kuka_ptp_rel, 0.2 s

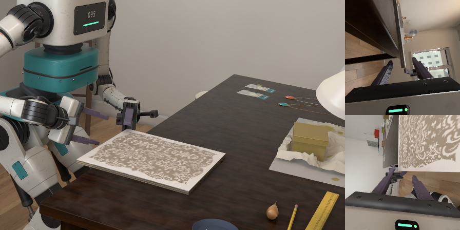R joints -28 54 22 108 -58 72 9, 356 -273 47, 27 88 -39, -12 -38 -92, 70. L joints -2 6 -38 98 -91 28 6, 394 -158 4, 40 -92 0, 1 0 100, 70. Torso joints 247. Camera 1155 -1714 676, -35 88 -32, 91 39 10

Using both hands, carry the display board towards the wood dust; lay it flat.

R: PTP_REL {A1 -0.12, A2 -0.04, A3 0.14, A4 0.21, A5 -0.05, A6 -0.03, A7 0.13}
